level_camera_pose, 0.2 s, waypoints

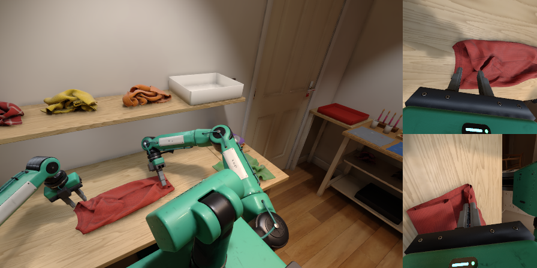R -140 721 730, 38 72 -58, 38 -70 -61, 3. L -451 673 561, 24 96 15, 81 -28 51, 34. Base. Camera 757, 3 51 86, 100 -7 0
R465680432538572442538430439003 L387668390524596515581472551034 B500500500

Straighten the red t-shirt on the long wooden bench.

R465680432538572442538430439006 L389668392523596513582473550034
